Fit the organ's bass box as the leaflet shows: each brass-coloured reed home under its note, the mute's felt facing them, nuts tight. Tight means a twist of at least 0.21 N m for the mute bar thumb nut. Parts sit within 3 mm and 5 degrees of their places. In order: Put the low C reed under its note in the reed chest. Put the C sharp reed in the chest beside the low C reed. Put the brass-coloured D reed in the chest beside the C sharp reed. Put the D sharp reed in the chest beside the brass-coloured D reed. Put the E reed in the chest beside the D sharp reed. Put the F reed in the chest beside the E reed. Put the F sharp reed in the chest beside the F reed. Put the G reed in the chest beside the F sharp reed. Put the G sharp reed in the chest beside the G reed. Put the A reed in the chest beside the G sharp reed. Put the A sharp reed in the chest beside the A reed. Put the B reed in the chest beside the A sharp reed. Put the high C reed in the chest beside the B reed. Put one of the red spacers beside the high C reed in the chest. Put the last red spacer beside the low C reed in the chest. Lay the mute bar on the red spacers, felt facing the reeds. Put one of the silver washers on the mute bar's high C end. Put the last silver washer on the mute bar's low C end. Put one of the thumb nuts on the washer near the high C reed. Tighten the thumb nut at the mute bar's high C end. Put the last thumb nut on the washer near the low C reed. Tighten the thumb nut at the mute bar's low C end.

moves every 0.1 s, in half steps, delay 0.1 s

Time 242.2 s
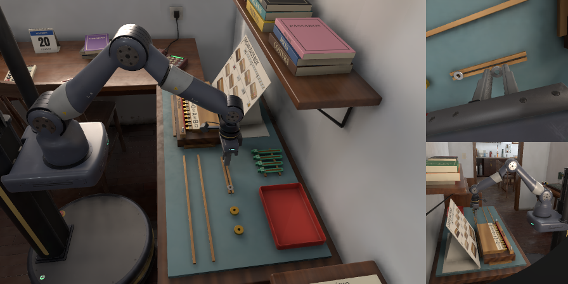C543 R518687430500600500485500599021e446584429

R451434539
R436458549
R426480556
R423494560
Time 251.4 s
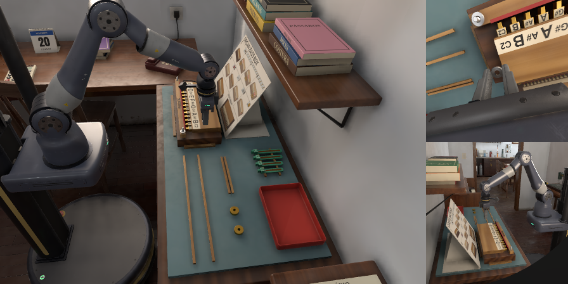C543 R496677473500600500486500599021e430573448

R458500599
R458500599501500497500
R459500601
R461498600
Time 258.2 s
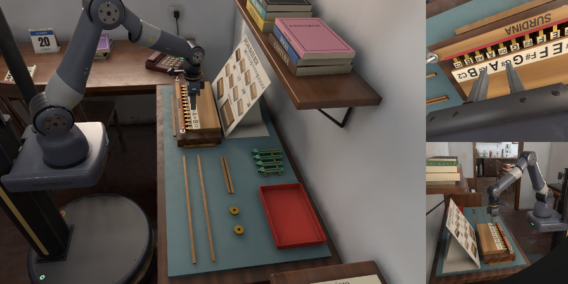C543 R487679489500600500485500599034e427572453

R534498398
R535498400
R533500401
R534500398
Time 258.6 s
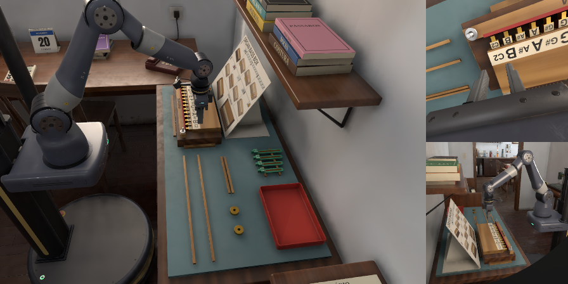C543 R495678466500600500485500599034e430571444

R534498398500500500500
R536498397
R536498402
R535500400
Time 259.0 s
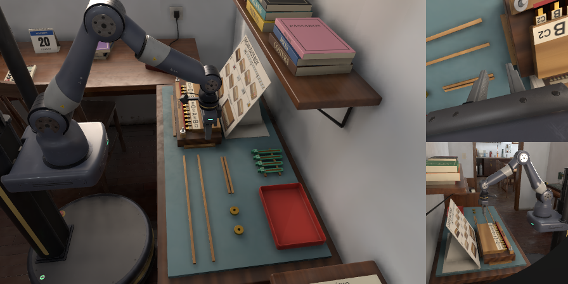C543 R503679444500600500485500599034e434573434

R533500401
R534500398
R534498402
R534500402
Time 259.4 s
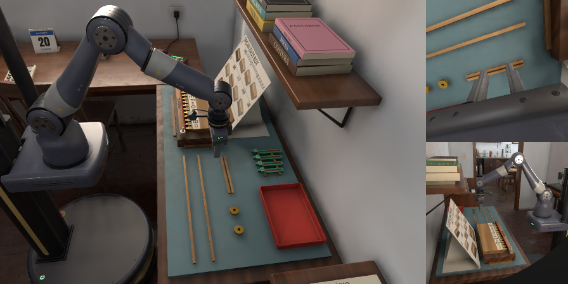C543 R511679422500600500485500599034e439578424

R533502401
R535504400500500500513
R536510402
R533520405
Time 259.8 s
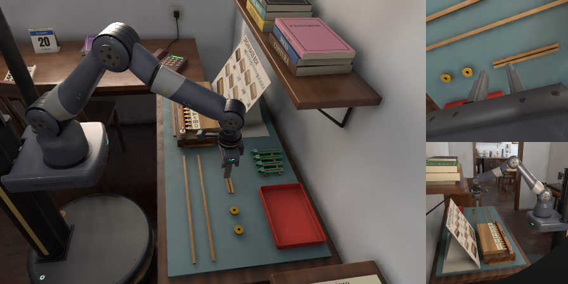C543 R519679400500600501485499599039e446586413

R529534416
R522542431
R512542462
R503532486
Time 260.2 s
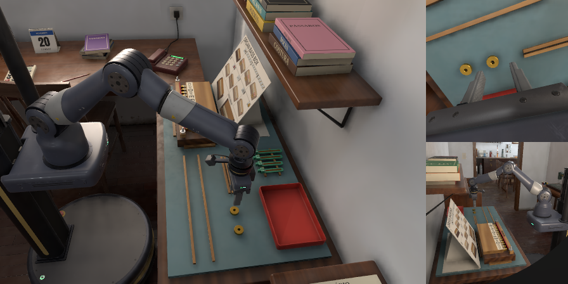C543 R525687382499600501485499599047e452596405

R499516498
hold
hold
hold
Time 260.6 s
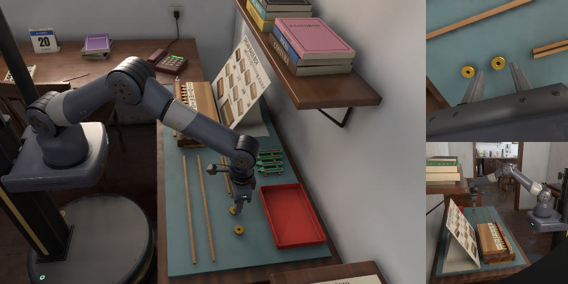C543 R526691382500600500485500599047e452597405

hold
hold
R499498503
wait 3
R496518502500500500492
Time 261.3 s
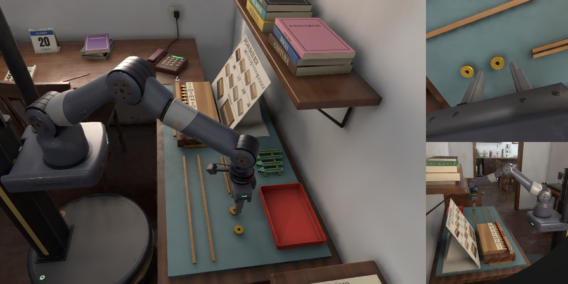C543 R526691382500600500485500599047e452597405

R496540502
R496546502
R496540502
R496526502
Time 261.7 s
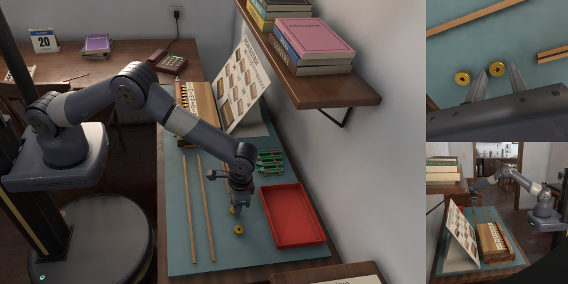C543 R525700382500600500485500599039e455601404

R498510501
hold
R497500499
R497500499499500498461
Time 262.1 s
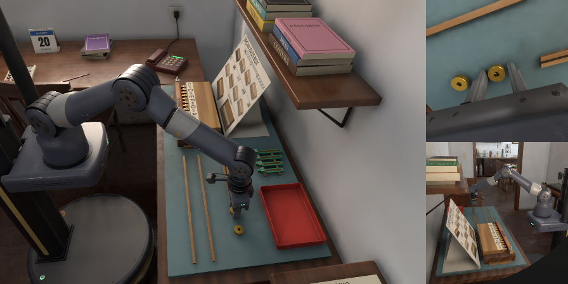C543 R525702382500600500485500599039e455602404

R498498501
hold
hold
hold
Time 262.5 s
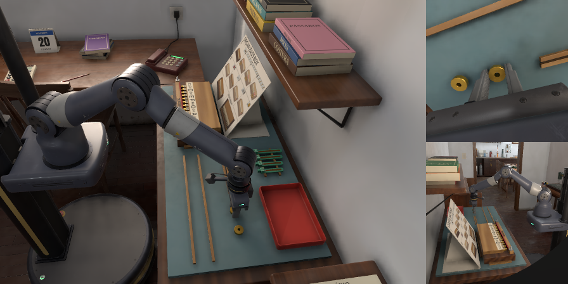C543 R525702383500600500485500599029e455602404

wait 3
R497474499
R498446501
R493420509
R487410521501498502500
R477420536501492502500
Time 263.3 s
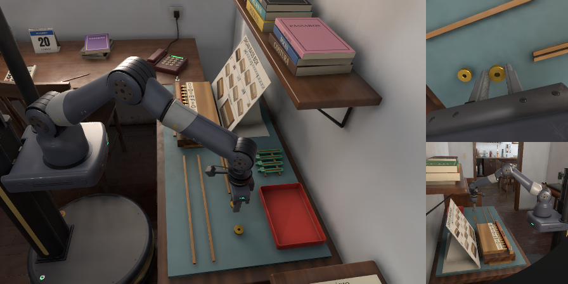C543 R524686385500600500485500599029e450593407

R468440551500486500500
R458464569500478500500
R448484581500472500500
R444494588501472502500
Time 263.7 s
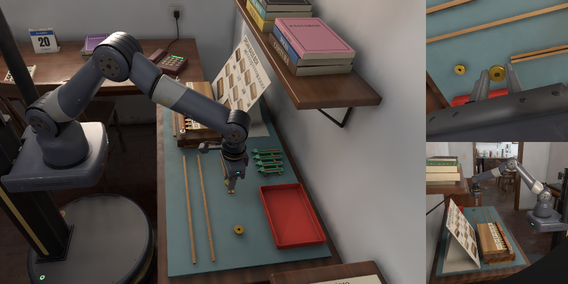C543 R517678397501600500472501596029e442581415

R441496591501474502500
R442498593500474500500
R442498593500474500500
R441498591501474502500
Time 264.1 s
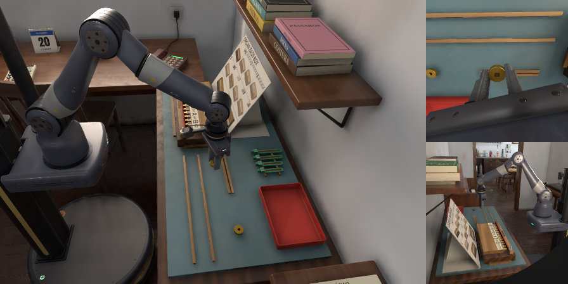C543 R505678417501600499453501588029e433572424

R442500593501474502500
R443500590502474499500
R442498593502474499500
R442498593501474502500
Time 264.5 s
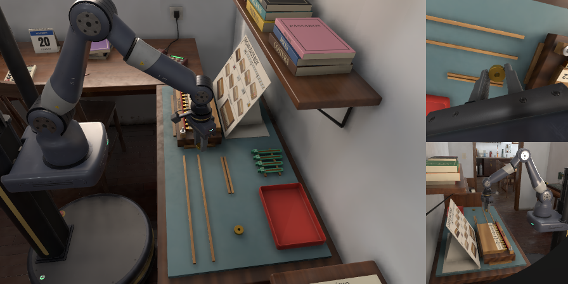C543 R492678437501600499437501577029e425567433

R445498589501474502500
R451500578502472499500
R462498562502474499500
R470500550501484502500
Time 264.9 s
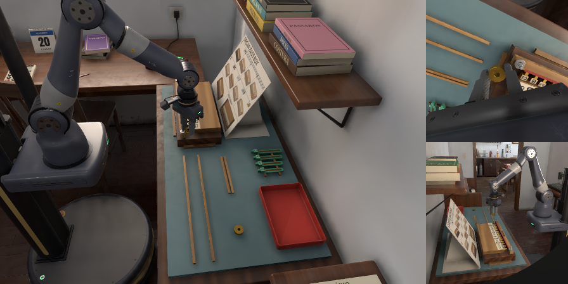C543 R481678456501600499422501563029e419564440

R477500536
R486498519
hold
R499498498
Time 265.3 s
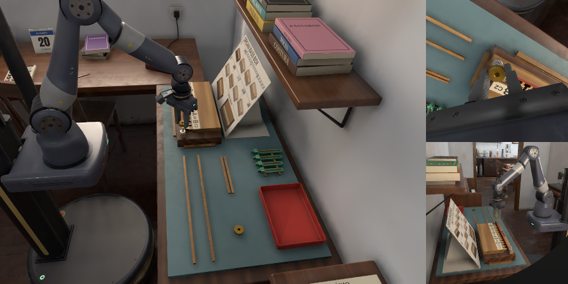C543 R477678463500600499419500559029e417564442

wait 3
R499500498
R498500496
hold
hold
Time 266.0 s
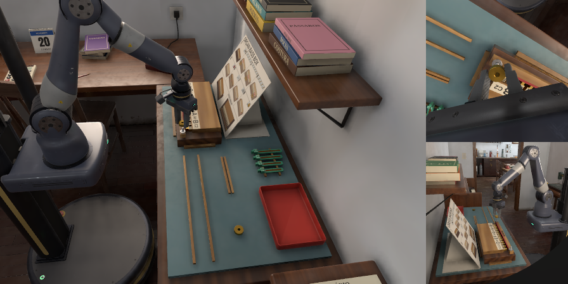C543 R477678462500600500419500559029e417564442

hold
R499502498
R499506498
R499508498
R497506499
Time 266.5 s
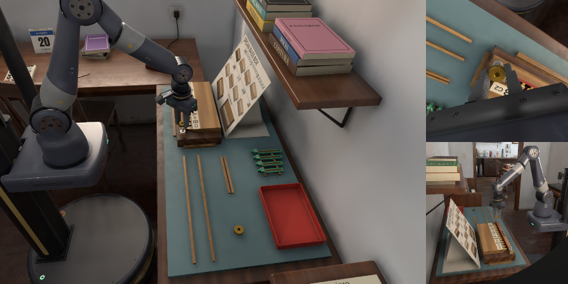C543 R477679462500600500419500559029e418564442

R497506499
R500504500
R500504500
R497506499
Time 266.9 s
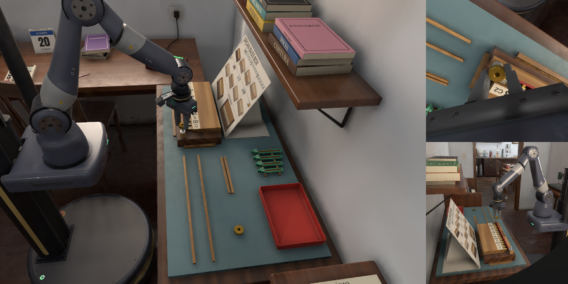C543 R477681462500600500419500559029e419564442

R497508499
R499510498
R499510498
R499508498
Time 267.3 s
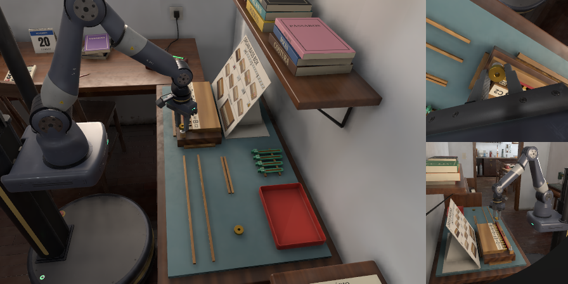C543 R477683462500600500419500559029e420565443

R497506499
hold
hold
R497500499500512500504
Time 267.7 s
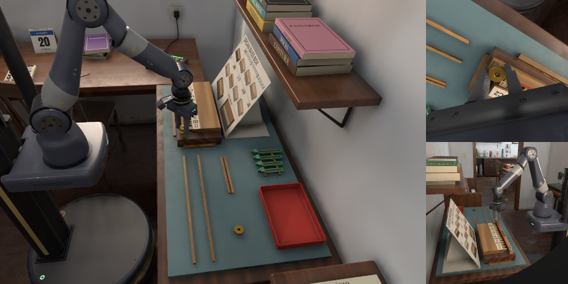C543 R477684462500600500419500559029e421565443

R497500499500528500500
R497500497500558500500
R497500497499586498500
R497500497499596498500
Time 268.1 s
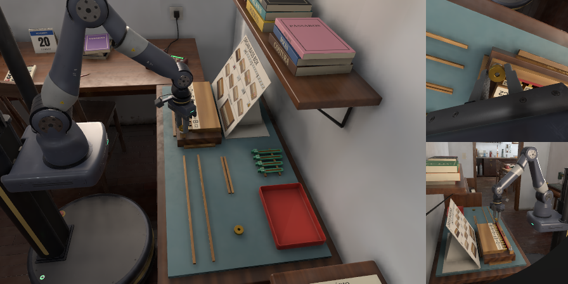C543 R477684462500600500443500582029e421565443

R497500497500600500500
R498500496500600500500
R498500496497602499500
R498500496497602499500
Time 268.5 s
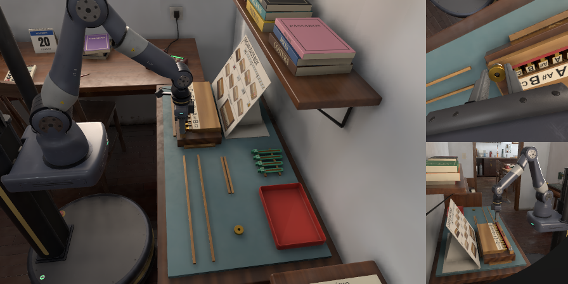C543 R477684462500600500515500599029e421566443

R498500496500600500500
R498500496500600500500
R498500496497600499500
R498500494497600499500
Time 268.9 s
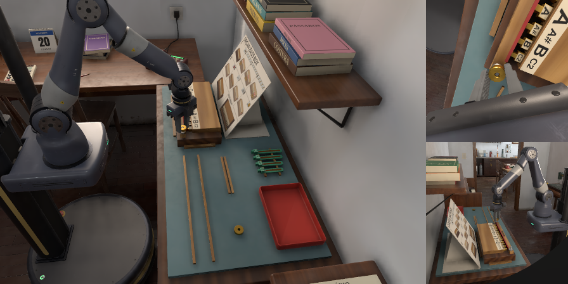C543 R477684463500600500579500562029e421566443

R496500495500602500500
R496500495500602500500
R496500495497600499500
R496500495497602499500
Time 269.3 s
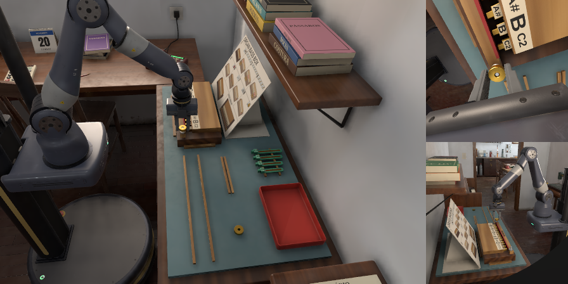C543 R477684463500600500599500490029e421566443

R496500495500600500500
R496500495500598500500
R496500495498594501500
R496500495498558501500
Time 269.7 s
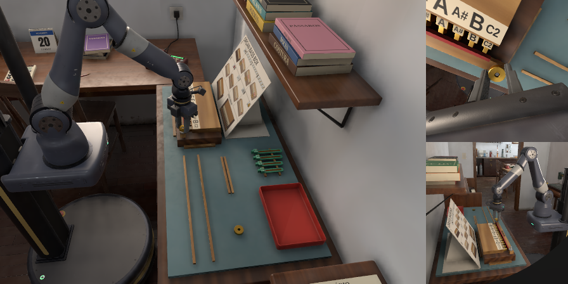C543 R477684463500600501566500425029e421566443

hold
R494500496498504501500
hold
hold
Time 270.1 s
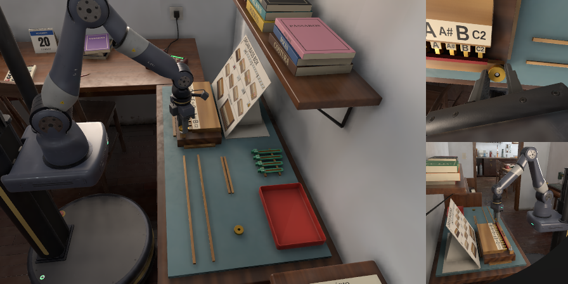C543 R477684463500600500551500414029e421566443

R499498498500500500500
hold
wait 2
R497498497500488500510
R494500496500470500507
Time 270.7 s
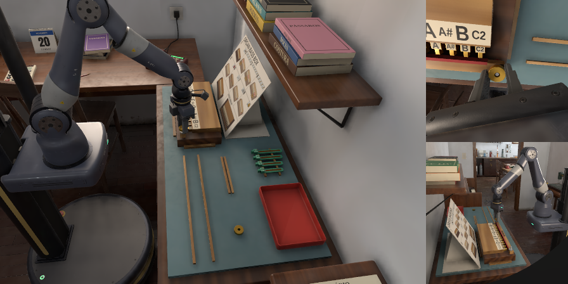C543 R477684462500600500554500416033e421566443

R497500497500438500500
R499500498500408500500
R499498498501394502500
R499498498501392502500
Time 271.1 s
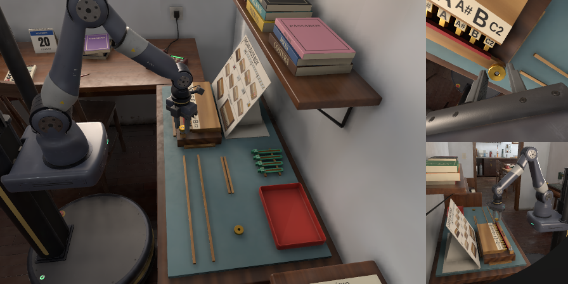C543 R477684462500600500593500463036e421566443

R500500500500392500500
R497500499500392500500
R497498499501390502500
R499498498501392502500
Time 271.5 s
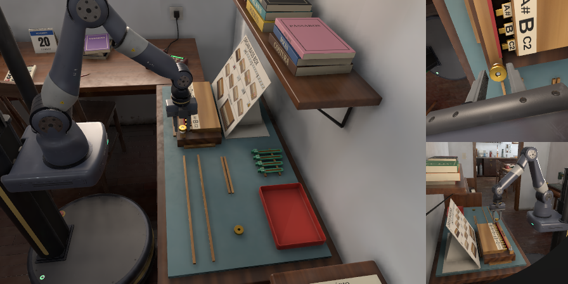C543 R477684462500600499590500543036e421566443

R499500498501394502500
R499500498500392500500
R499498498502394499500
R499498498501394502500
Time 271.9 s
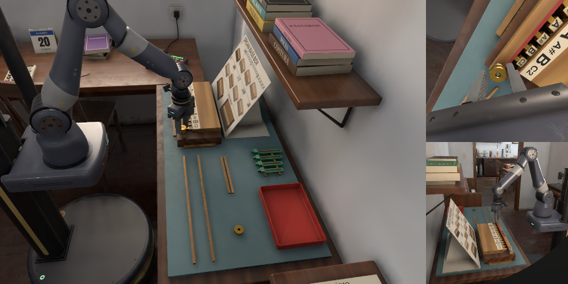C543 R477684462500600500531500595036e421565443

R500498500501390502500
R500500500501390502500
R499500498500392500500
R499498498500394500500
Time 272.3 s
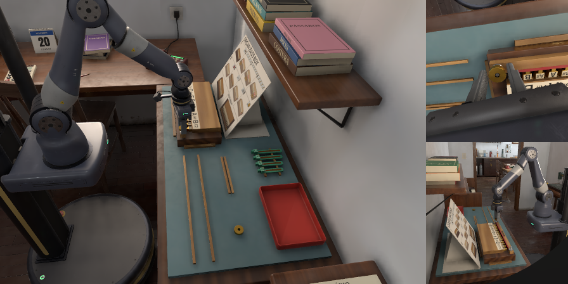C543 R477684462500600499451501587036e421566443

R499498498501392502500
R499498498501394502500
R499500498500392500500
R498500501502392499500
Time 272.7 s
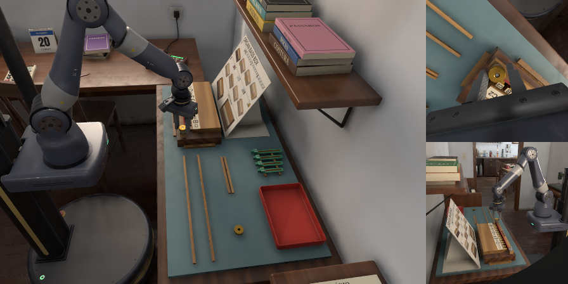C543 R477684462500600500403500522036e421566443

R498498501501394502500
R499498498501394502500
R499500498500392500500
R499500498500390500500
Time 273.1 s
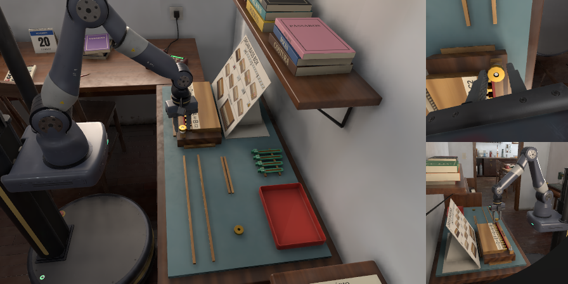C543 R477684462500600500417500444036e421566443

R499498498501394502500
R499498498501394502500
R497500499503392501500
R497500499503400501489
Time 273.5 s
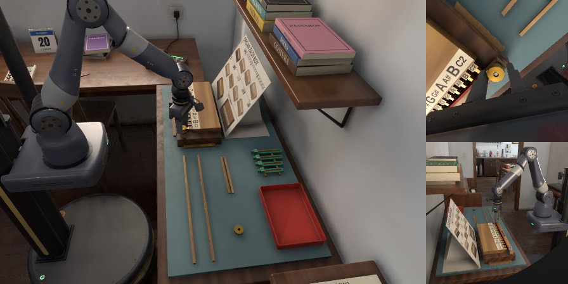C543 R477684462500600500485500401036e421566443

hold
R500498500499506498500
R499498498499558498500
R499498498500592500500
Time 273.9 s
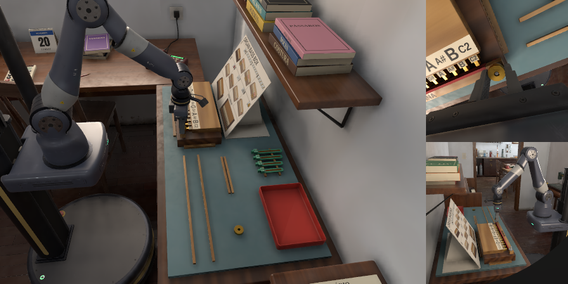C543 R477684462500600500487500401028e421566443

R498498496500606500495
R498498496499608498500
R498498496497610499500
R498498496498608501500
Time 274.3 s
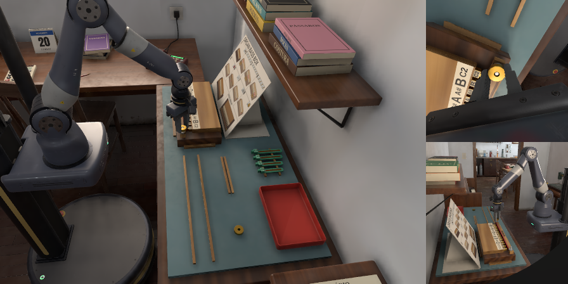C543 R477684463500600500419500441027e421566443

R498498494500608500500
R498498494499606498500
R496498495498580501500
R496498495498550501500
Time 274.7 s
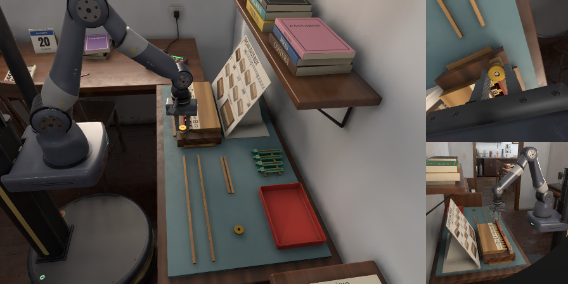C543 R477685463500600501400500509027e421566443

R496498495498538501500
R496498495498538501500
R496498495498536501500
R496498495500540500500
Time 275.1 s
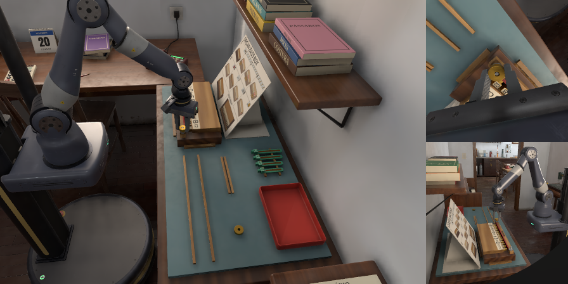C543 R477685463500600500407500537027e421566443

R496498495500566500500
R496498495498594501500
R496498495498604501500
R494498496498608501500
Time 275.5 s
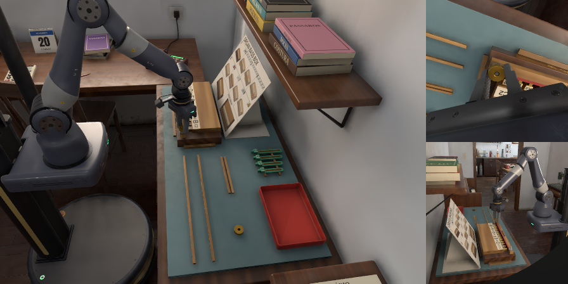C543 R477685463500600500446500584027e421566443

R494498496498610501500
R494498496498608501500
R494498496498608501500
R494500496498608501500
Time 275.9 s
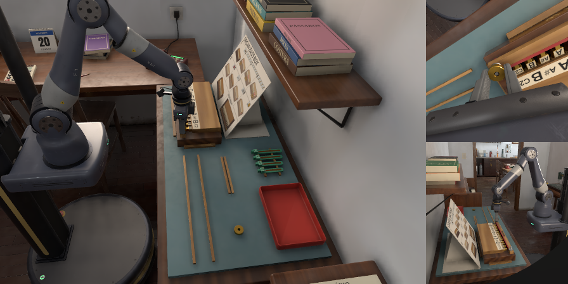C543 R477685462500600500526500597027e421566443

R494500496498610501500
R495500498498610501500
R495500498498606501500
R495500498498608501500
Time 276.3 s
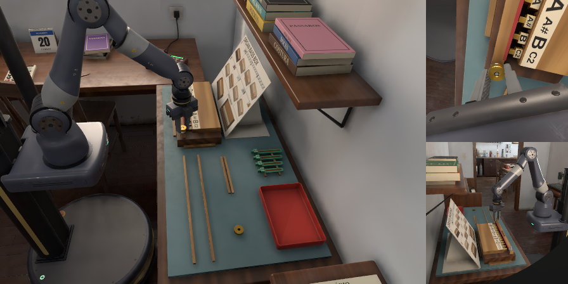C543 R477685462500600500589500546027e421566443

R495500498498608501500
R495500498497610499500
R496500500499610498500
R496500500500602500500
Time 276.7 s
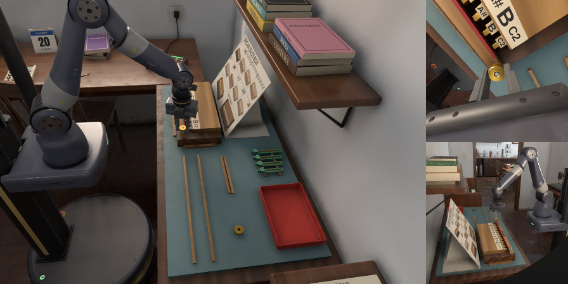C543 R477685462500600500594500467027e421566443

R497500499500578500500
R497500499500550500500
R497500499500538500500
R497500499500536500500
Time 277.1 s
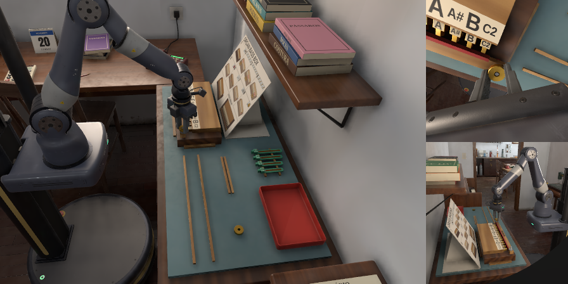C543 R477685462500600500569500428027e421566443

R497500499500536500500
R497500499500534500500
R497498499500520500500
hold
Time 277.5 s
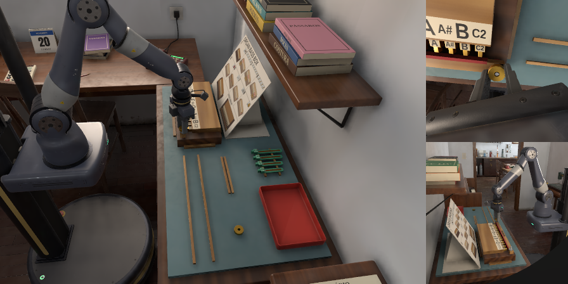C543 R477685462500600500551500414027e421566443

hold
R497498499500488500510
R497498499500470500509
R497498499500438500500
